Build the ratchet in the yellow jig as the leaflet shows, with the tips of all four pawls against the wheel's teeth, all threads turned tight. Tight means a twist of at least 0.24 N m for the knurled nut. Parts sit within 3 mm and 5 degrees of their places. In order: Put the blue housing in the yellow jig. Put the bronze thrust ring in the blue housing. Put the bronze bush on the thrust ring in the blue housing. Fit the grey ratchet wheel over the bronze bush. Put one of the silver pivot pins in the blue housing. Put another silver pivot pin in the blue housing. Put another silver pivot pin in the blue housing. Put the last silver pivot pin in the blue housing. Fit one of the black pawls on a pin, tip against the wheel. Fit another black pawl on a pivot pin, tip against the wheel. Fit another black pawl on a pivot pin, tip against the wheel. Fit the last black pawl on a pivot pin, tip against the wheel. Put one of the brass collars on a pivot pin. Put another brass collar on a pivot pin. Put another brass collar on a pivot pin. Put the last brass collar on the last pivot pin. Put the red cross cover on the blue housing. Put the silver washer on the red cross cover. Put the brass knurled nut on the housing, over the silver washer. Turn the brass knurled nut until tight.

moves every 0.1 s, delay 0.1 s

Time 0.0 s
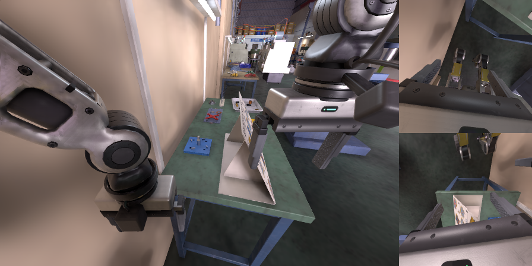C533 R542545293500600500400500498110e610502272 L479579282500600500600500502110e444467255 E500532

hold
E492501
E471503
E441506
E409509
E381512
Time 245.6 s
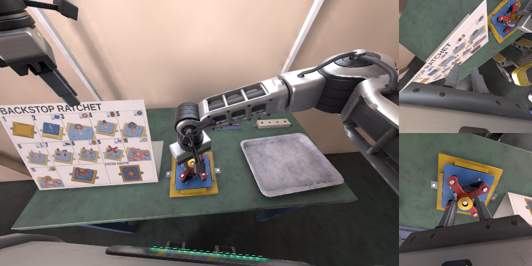C551 R497608303499600501420500440042e566531303 L432546310500600500564501423030e382508261 E504550

R500500500500470500500
R500500500
hold
R500500500500500500460
R500500500500500500460
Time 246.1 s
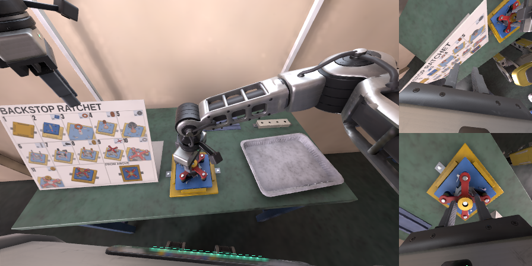C551 R497608303499600500455500411042e566531303 L432546310500600500564500423030e382508261 E504550

R500500500500500500467
hold
R500500500500504500500
R500500500500522500500
R500500500500541500500
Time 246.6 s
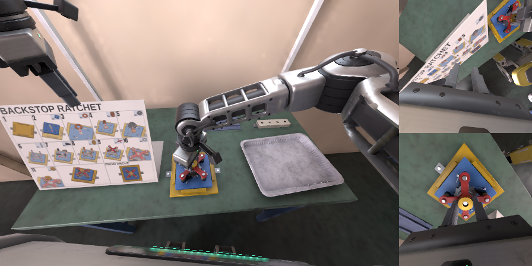C551 R497608303499600500449500414033e566531303 L432546310500600500564500423030e382508261 E504550

R500500500500550500500
R500500500500552500500
R500500500500552500500e500501500
R500500499500552500500
R500500499500552500500
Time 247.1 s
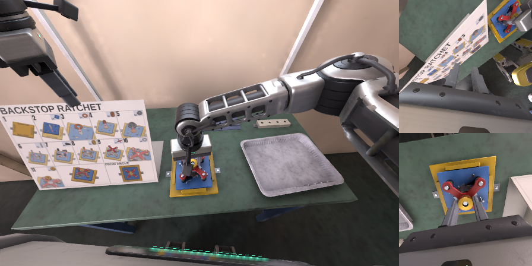C551 R497608303500600501400500490033e566532303 L432546310500600500564500423030e382508261 E504550

R500500499500552500500
R499499499500552500500
R499499499500552500500e501501500
R499499500500551500500
R499499500500551500500
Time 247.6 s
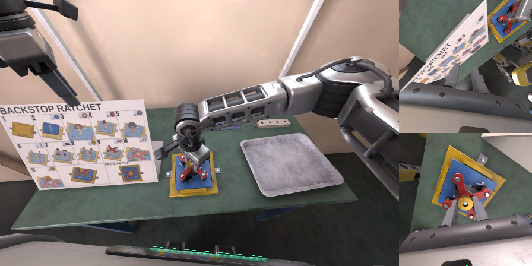C551 R497608303501600501436500577033e566533303 L432546310500600500564500423030e382508261 E504550

R499499500500552501500
R499499500500552501500
R499499500500552500500
R499499500500552500500e500501500
R499499500500552500500
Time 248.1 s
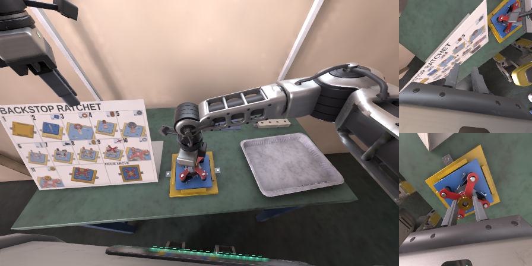C551 R497608303501600500528500596033e566536303 L432546310500600500564500423030e382508261 E504550

R499499500500552500500
R499499500501552500500
R499499500501552500500
R499499500500552500500
R499499500500552500500
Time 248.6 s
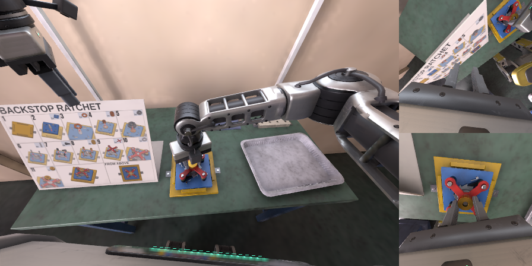C551 R497608303501600499595500531033e567538303 L432546310500600500564500423030e382508261 E504550

R499499500500552500500
R499499500501550500500
R500499500501539500500
R500499500500527500500e500499500
R500499500500522500500
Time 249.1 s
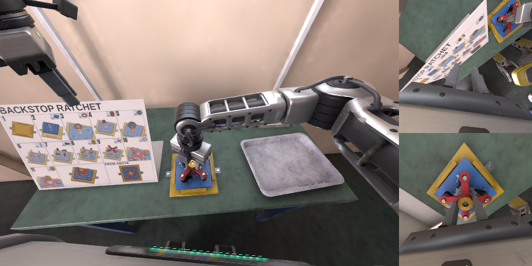C551 R497608303500600500586500449033e568541302 L432546310500600500564500423030e382508261 E504550

R500499500500521500500
R500499500500521500500
R500499500500520500500
R500499500500513500500
R500499500500506500500
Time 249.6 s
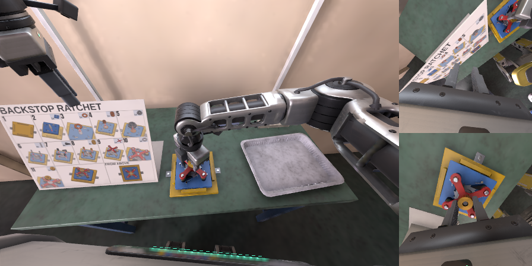C551 R497608303500600500563500422033e568542302 L432546310500600500564500423030e382508261 E504550

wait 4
R501500500
hold
hold
R501500500500506500500
R501500500500511500500
R500500499500514500500
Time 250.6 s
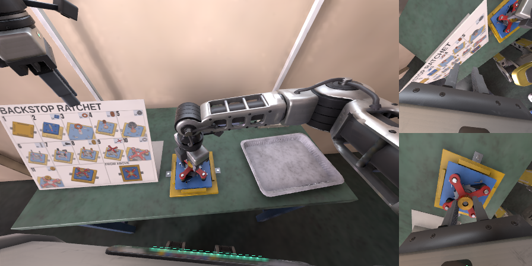C551 R497608303500600500559500419033e568542302 L432546310500600500564500423030e382508261 E504550

R500500499500513500500
R500500500500508500500
R501500500
hold
hold
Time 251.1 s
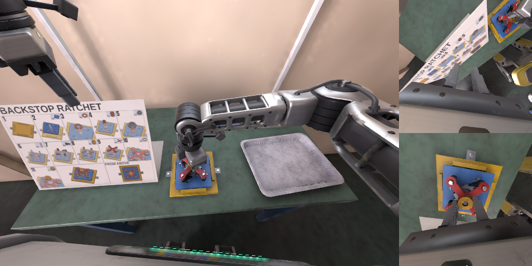C551 R497608303499600500545500411033e568543302 L432546310500600500564500423030e382508261 E504550

R501500500500508500500
R501500500500513500500
R500500499499510500500
hold
hold
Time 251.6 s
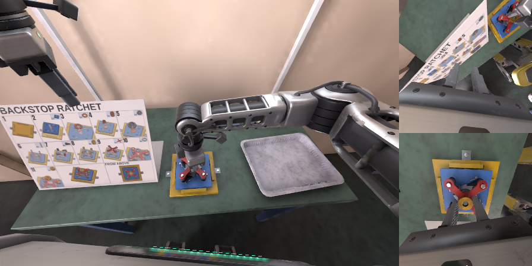C551 R497608303499600500533500406033e569543302 L432546310500600500564500423030e382508261 E504550

R500500499500500499510
R500500499500500499509
R500500500500500500500
hold
R500500501500497500500
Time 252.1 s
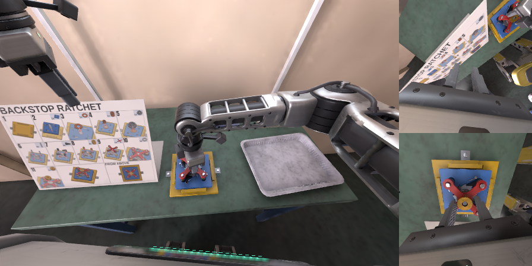C551 R497608303500600500533500406042e568543302 L432546310500600500564500423030e382508261 E504550

R500500500500483500500
R500500500500468500500
R500500500500461500500
R500500500500460500500
R500500500500460500500
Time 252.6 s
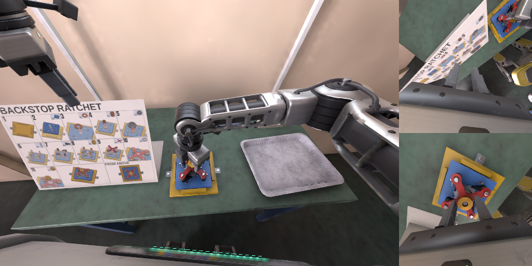C551 R497608303500600500573500431042e568542302 L432546310500600500564500423030e382508261 E504550

R500500500500463500500
R500500500500477500500
hold
hold
R500500500500500500460
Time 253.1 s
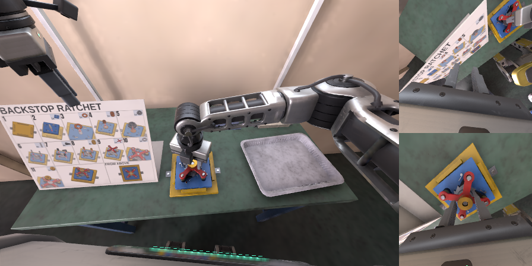C551 R497608303500600500595500468042e568540302 L432546310500600500564500423030e382508261 E504550

R500500500500500500460
R500500500500500500465
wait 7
R500501500500503500500
R500501500500506500500
R501501500500508500500
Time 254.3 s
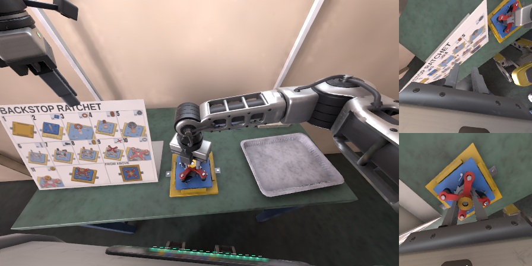C551 R497608303500600500595500467033e568541302 L432546310500600500564500423030e382508261 E504550

R500500500500498500500
hold
hold
hold
hold
R500500500500504500500
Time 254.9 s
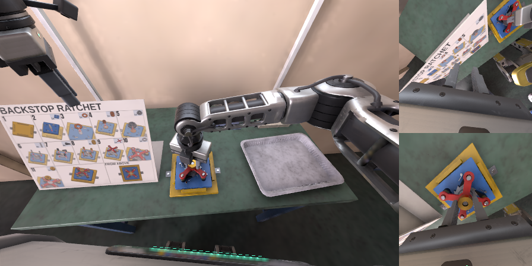C551 R497608303500600500594500467033e568541302 L432546310500600500564500423030e382508261 E504550

R500500500500507500500
R500500500500506500500
hold
hold
R500500500500502500510
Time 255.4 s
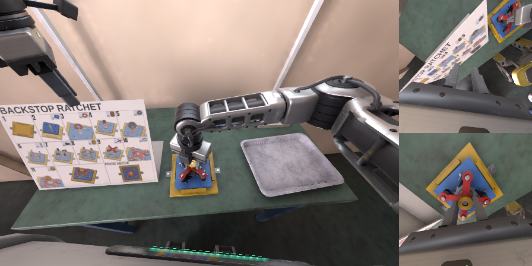C551 R497608303500600500592500462033e568541302 L432546310500600500564500423030e382508261 E504550

R500500500500502500509
hold
R500500500500500500500
R501496500
R502490501
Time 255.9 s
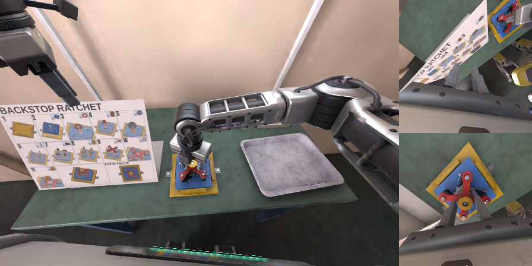C551 R497608303500600500592500461042e568541302 L432546310500600500564500423030e382508261 E504550

R508486503
R519487506
R531487509
R540484511
R544481513
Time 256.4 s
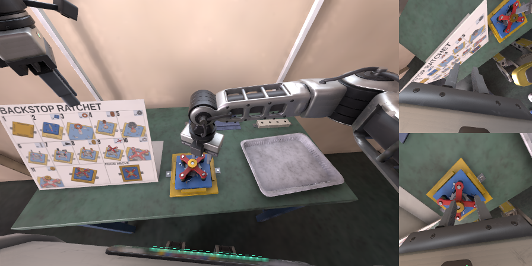C551 R507601306500600500592500461042e576537301 L432546310500600500564500423030e382508261 E504550

R545481513500499500500
R545482513
R545482513
R545482513
R545481513
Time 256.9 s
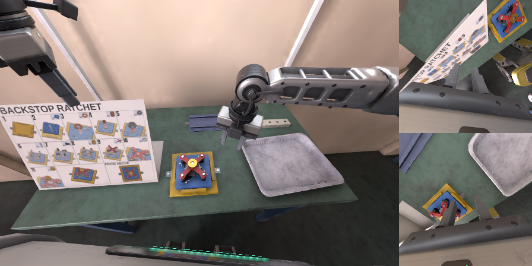C551 R532591313499600500592501462042e598531292 L432546310500600500564500423030e382508261 E504550

R544482513500499499500
R543483513e524489478
R535485511
R524490507
R513495504
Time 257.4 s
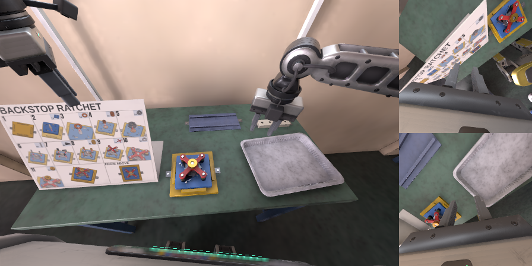C551 R553582320500600500593500462042e613526281 L432546310500600500564500423030e382508261 E504550

R505498502
hold
hold
hold
hold
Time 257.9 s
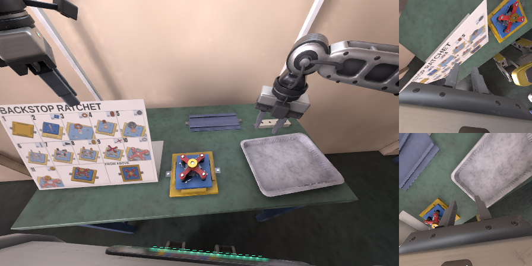C551 R555581321500600500593500462042e614525279 L432546310500600500564500423030e382508261 E504550

hold
hold
hold
hold
hold
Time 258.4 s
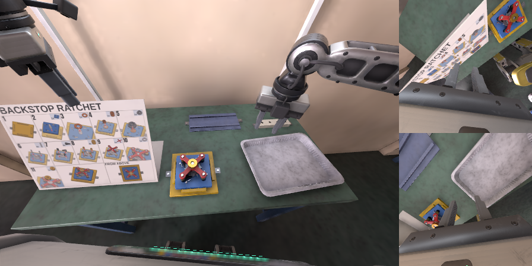C551 R555581321500600500593500462042e614525279 L432546310500600500564500423030e382508261 E504550

done
